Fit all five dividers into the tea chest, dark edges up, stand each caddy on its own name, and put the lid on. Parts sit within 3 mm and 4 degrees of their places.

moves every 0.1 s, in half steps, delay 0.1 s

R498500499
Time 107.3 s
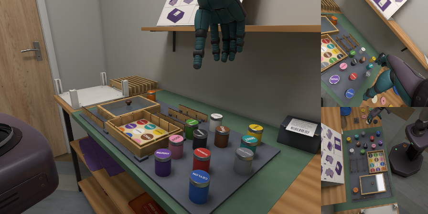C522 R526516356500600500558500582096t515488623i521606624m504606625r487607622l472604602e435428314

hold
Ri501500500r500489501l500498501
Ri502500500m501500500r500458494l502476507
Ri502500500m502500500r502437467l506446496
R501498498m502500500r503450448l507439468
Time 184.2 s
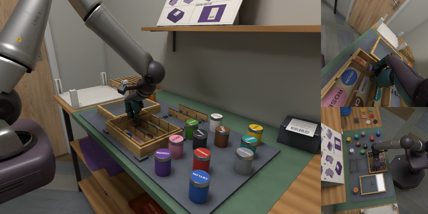C522 R473585429501600505435497576001t515539624i522555625m505555625r490540566l479539560e435471396

R501514498
R500514500
R500512500
hold
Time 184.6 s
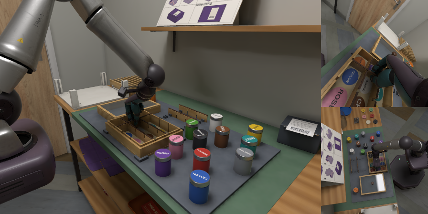C522 R473588429501600505435497576001t515539624i522555625m505555625r490540566l479539560e436472397

R499502497
hold
R499502497
hold
Rt499501500i499500500m499500500
Rt499500500i499500500
Rt500499500i500501500m500501500
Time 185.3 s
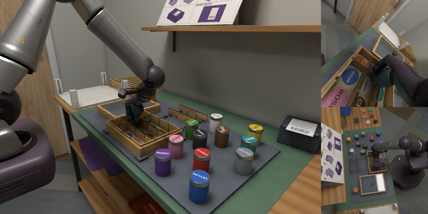C522 R473589429501600505435497576002t515538624i521555625m505555625r490540566l479539560e436472398

Rt500497500i500503500m501503500
R501494498
R504476500
R514454504500504500500i501502500m500502500
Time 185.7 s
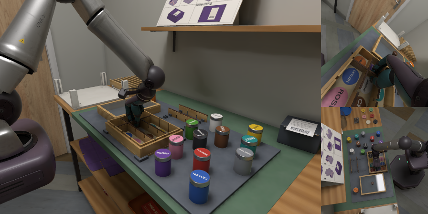C522 R474589429501600505435497576008t515535624i521558625m506558625r490540566l479539560e436473398

R529444513500520500500t500499500i502502500m500502500
R547446519499540502500
R560458528499558502500t500499500m501501500
R567470532499568502500
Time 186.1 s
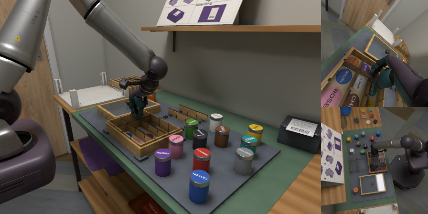C522 R479581431501600504445497584011t515534624i523560625m506560625r490540566l479539560e434470395

R569482533499574502500
R567490532499574502500t500499500
R567496529499576502500
R565498528499576502500
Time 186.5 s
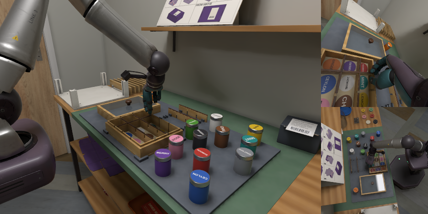C522 R489578437501600502482498598012t515534624i523560625m507560625r490540566l479539560e432470395

R564498530499576502500
R564498530500576500500i501500500
R565498531500576500500
R567500532500576500500
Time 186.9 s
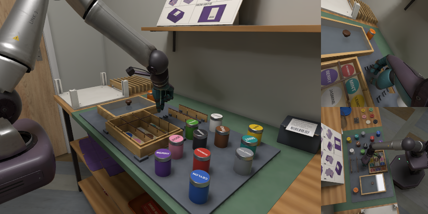C522 R500578442500600501524499597012t515533624i524560625m507560625r490540566l479539560e430471398

R570500531497574501500
R573502533497574501500
R577506536498568499500
R574510536500558500500
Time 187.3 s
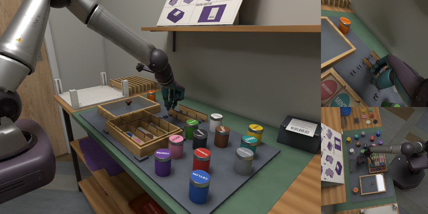C522 R511578447499600500561501580012t515533624i524560625m507560625r490540566l479539560e427475405

R564520530500538500500
R547526522
R528522512
R514514504
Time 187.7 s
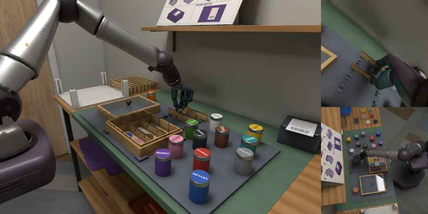C522 R521581452499600500576501565012t515533624i524560625m507560625r490540566l479539560e428484414

hold
R501500498
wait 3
R502514492501502498500
R505530489
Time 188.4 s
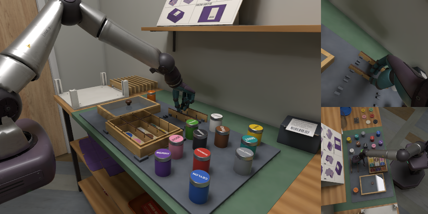C522 R522583453499600500576501565012t515533624i524560625m507560625r490540566l479539560e429486416

R505542489
R502540492
R500528496
hold
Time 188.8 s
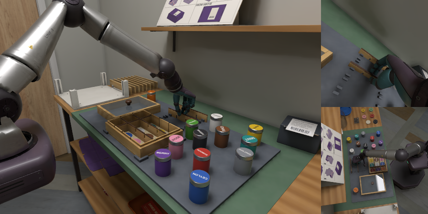C522 R523588452500600500577500564012t515533624i524560625m507560625r490540566l479539560e432488416

hold
hold
hold
Rt501506500i497496500m497495500
hold
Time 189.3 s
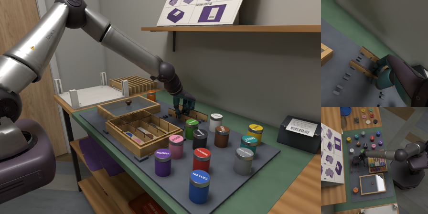C522 R523590451500600500577500564012t515533624i524560625m506560625r490540566l479539560e432489416

hold
Rm500499500
Rt500503500
Rt500504500m501499500
Rt500505500i500499500m501498499
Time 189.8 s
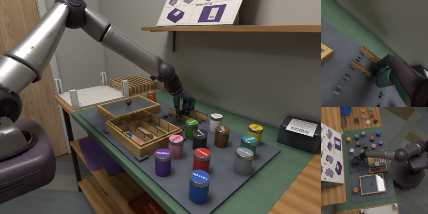C522 R523590451500600500577500564004t515538625i521556626m504556626r490540566l479539560e432489416

Rt500505499i500498500
Rt499505498i500497499m500496498
Rt499505497i499496499m499496498
hold
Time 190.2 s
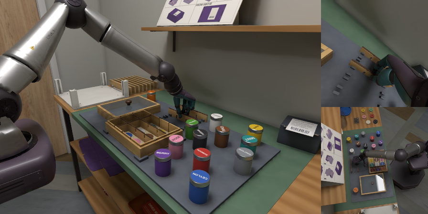C522 R523590451500600500577500564002t515540625i521556626m505556626r490540566l479539560e432489416

hold
hold
R499482497
R499464497
